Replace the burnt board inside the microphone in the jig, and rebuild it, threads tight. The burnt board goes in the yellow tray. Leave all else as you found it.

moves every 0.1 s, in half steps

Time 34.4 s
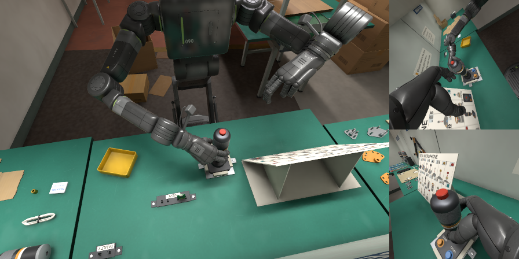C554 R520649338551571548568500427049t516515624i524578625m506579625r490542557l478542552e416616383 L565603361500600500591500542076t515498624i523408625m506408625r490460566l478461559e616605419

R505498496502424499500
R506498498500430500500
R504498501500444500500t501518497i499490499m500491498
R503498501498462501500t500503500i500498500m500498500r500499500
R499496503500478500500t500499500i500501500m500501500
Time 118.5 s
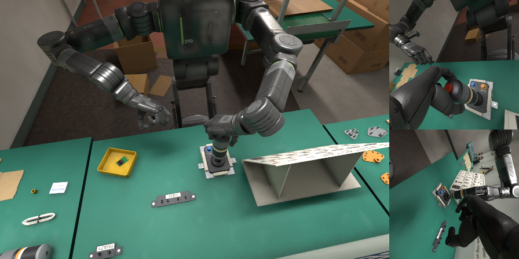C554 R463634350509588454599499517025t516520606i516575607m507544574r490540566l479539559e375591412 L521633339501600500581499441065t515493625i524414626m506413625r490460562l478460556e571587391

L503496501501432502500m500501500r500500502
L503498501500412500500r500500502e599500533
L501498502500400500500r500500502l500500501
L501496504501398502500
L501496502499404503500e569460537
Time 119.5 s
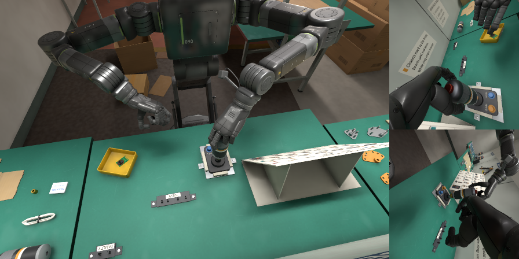C554 R463633350509588454599499517025t516520606i516575607m507544574r490540566l479539559e375591412 L521633339501600500565500576063t515492625i524414626m506414625r490460566l479461560e600572403

L501496502500418500500
L503498501502412499500e457470483
L503498501500406500500
L503498501500400500500e430480472
L501498502500394500500
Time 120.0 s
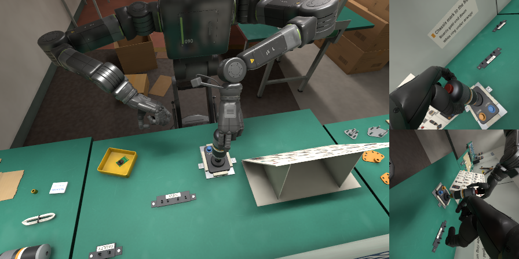C554 R463633350509588454599499517025t516520606i516575607m507544574r490540566l479539559e375591412 L521633339500600501492499600063t515492625i524414626m506414625r490460566l479461560e588564399

L501496502500392500500e404492468
L501498504500394500500
L503498503499394498500
L504500505502400499500t500496500i500505500m500505500e411522478
L501498504502416499500
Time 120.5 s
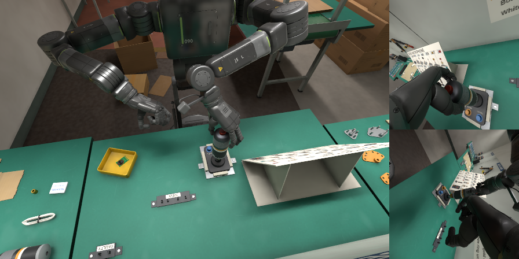C554 R463633350509588454599499517025t516520606i516575607m507544574r490540566l479539559e375591412 L521633339500600500415500553062t515492625i524415626m506415625r490460566l479461560e566566392

L501498504500436500500t500496500i500505500m500505500e455534489
L501498504500456500500t500501500i500505500m500505500e471540488
Li500505500m500505500
L503498503500506500500i500505500m500505500
L501498504500530500500t500494500i499502500m500502500
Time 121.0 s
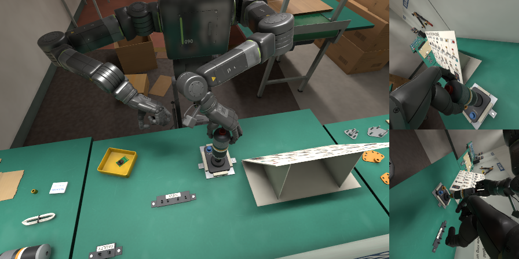C554 R464633350509588454599499517025t516520606i516575607m507544574r490540566l479539559e375591412 L521633339500600500403500525055t515492625i524423626m506422626r490460566l479461560e560571390

L501498502500552500500t501481498i499508499m500507498r500499498l500500498
L499498503500572500500t502469495i499513497m500512496r500500497
L501498502500590500500t502468494i499516497m500515496l501500497e578498513
L503498501501602502500t502467493i498518496m500517495r500500497
L503498501501604502500r500500497l501499497
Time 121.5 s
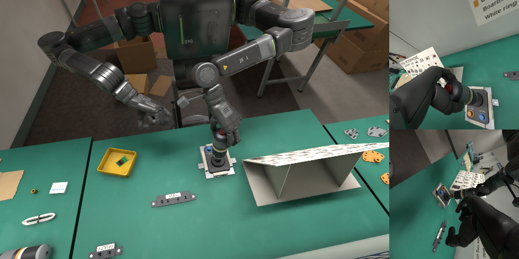C554 R463633350509588454599499517025t516520606i516575607m507544574r490540566l479539559e375591412 L521633339500600500439500579050t515488625i524423625m506423625r490460563l479461557e576570393

L501498502500604500500e585496529
L501498502500606500500r500500497l500500498
L501498504501604502500l500500498
L501498504501598502500e562514530
L503498503499594503500t501467492r500499498l500499498
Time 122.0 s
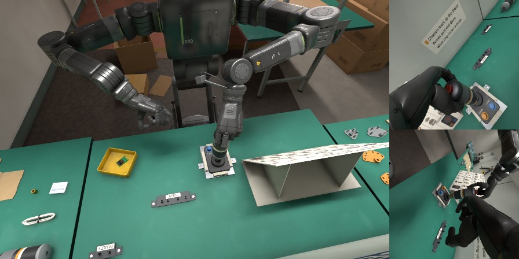C554 R463633350509588454599499517025t516520606i516575607m507544574r490540566l479539559e375591412 L521633339501600501526499597050t516488625i524423625m506423625r490460559l479460554e596572401

L503498503499586503500
L503498501501580502500
L503498501500578500500r499499499l500499499
L503498501501580502500
L503498501503582501500
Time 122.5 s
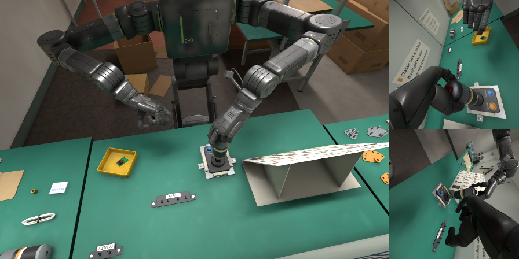C554 R463633350509588454599499517025t516520606i516575607m507544574r490540566l479539559e375590412 L521633339501600499584500554050t516488624i524423625m506423625r490459557l478459552e600580403

L503498501502588499500r500499499l500499499
L503498501502596499500
L503498501503602501500
L503498503503604501500t499468492r500499499
L504498505502594499500
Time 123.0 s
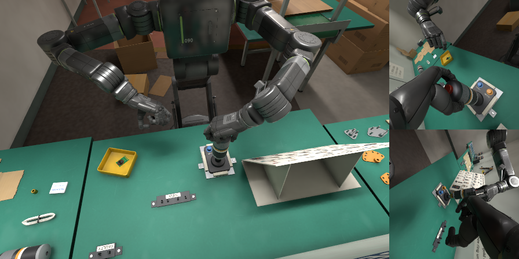C554 R463633350509588454599499517025t516520606i516575607m507544574r490540566l479539559e375590412 L521633339500600499596500473050t516488624i524423625m506423625r490458556l478458551e584589394

L504498505502578499500t499474495i498515497m500514496
L503498503502556499500t500490499i499506499m500505499
L503498503502536499500t501500500i500499500m500500501r500501500
L503498503501518497500t501501500i500499500m500499500
Lt500502500i500499500m500499500
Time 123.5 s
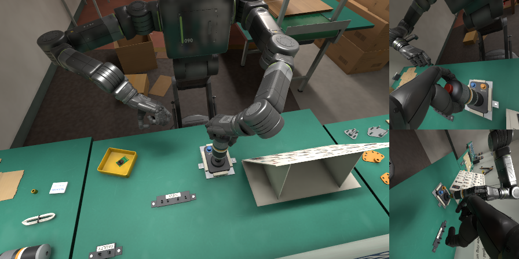C554 R463633350509588454599499517025t516520606i516575607m507544574r490540566l479539559e375590412 L521633339499600500575501433054t516489624i524420625m506421626r490458556l478458551e567587390

Lt500502500i500499500m500499499
Lt500505500i500497500m500496500r500500501l500500501
Li499494500m500494500r500501504l500502504
L501498504500500500500t499502500i499494500m500494500r500501507l500501503
Li499497500m500497500r500501506l500501504
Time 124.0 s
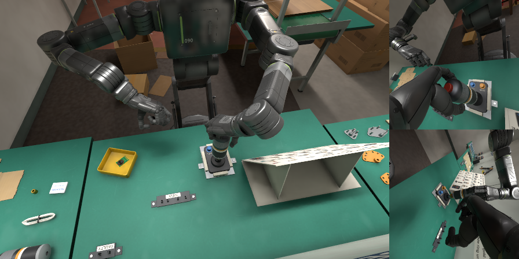C554 R463633350509588454599499517025t516520606i516575607m507544574r490540566l479539559e375590412 L521633339500600500574500433065t516494624i524414625m506414626r490459560l478459554e567587390

L501496504500496500500t499499500m500500499r500501504
L501496504500488500500i500501500m500501500r500501503l501502504
L501498504500474500500t500499500r500500502e540500506
L503500501500454500500i500501500r500500502l501501503
L503498501500432500500
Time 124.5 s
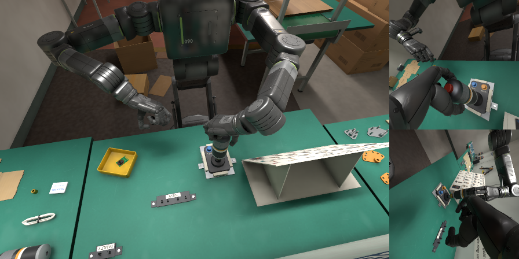C554 R463634350509588454599499517025t516520606i516575607m507544574r490540566l479539559e375591412 L521633339501600500585499448064t515493624i524414625m506414625r490460565l479461558e574588391

L503496501501412502500r500500501
L503498503499398503500e605496540
L501496504498394501500
L499494503498398501500e568454535
L499496503499410503500
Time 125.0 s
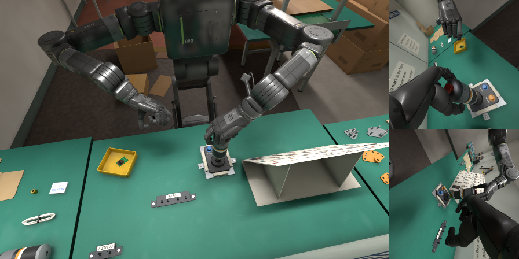C554 R464633350509588454599499517025t516520606i516575607m507544574r490540566l479539559e375591412 L521633339501600500595499530064t515493624i524414625m506414625r490460566l479461559e597584401

L501498502501418502500e525440519
L503498501501422502500
L503498501501424502500e499466504
L501498502500422500500e494506496
L501498502500414500500e483524487
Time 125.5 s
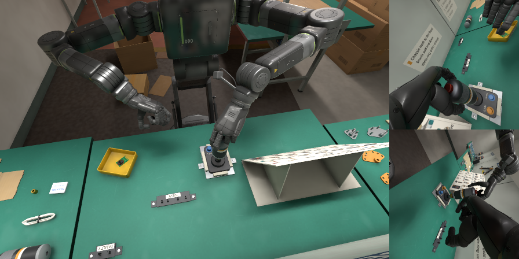C554 R463633350509588454599499517025t516520606i516575607m507544574r490540566l479539559e375591412 L521633339500600500554499584064t515493624i524414625m506414625r490460566l479461559e600575403

L503496501500402500500
L502494499498394501500
L503500501499392498500
L501498502499390498500
L501498502502390499500t500499500m500501500e403488466
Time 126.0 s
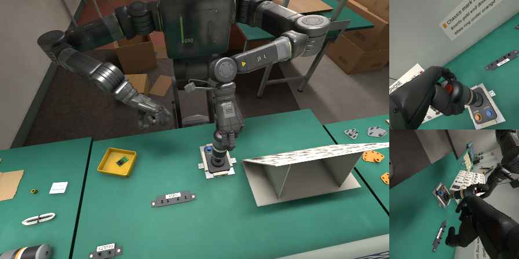C554 R463633350509588454599499517025t516520606i516575607m507544574r490540566l479539559e375590412 L521633339500600500467500594064t515493624i524414625m506414625r490460566l479461559e586576395

L503500503502400499500t500494500i500505500m500505500
L503496503499416498500
L504498505499438498500t500499500i500505500m500505500e443508487
L503498503502458499500i500505500m500505500
L503498503502478499500i500505500m500505500
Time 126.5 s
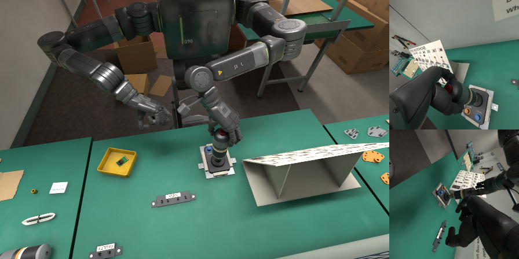C554 R463634350509588454599499517025t516520606i516575607m507544574r490540566l479539559e375591412 L521633339500600500415500553056t515491624i524420625m506420625r490460566l479461559e569576391

L501498502500494500500i500505500m500505500
L501500504500504500500t500498500i500501500m500501500
L501498504500510500500t502474497i499510498m500510497r500500498l500500499
L501498504500520500500t504454488i498520495m500520493r500500497l501500497
L501498502500530500500t505444479i497528492m499526489
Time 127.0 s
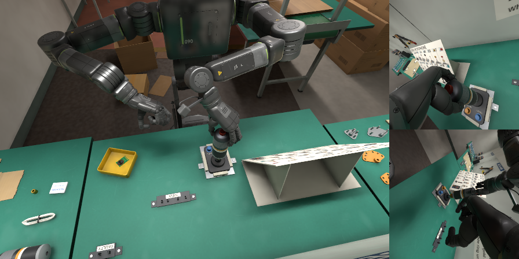C554 R463633350509588454599499517025t516520606i516575607m507544574r490540566l479539559e375591412 L521633339500600500418500557050t515488624i524423625m506423625r490460564l479461558e570576391

L503498501500540500500t505446479r500500497l501499497
L503498501500550500500t505445478i497531491m499528489r500500497l501500498e537488509
L503498501500558500500i498531491l500500498
L503498501498566501500r500500497l500500498
L503498501498574501500
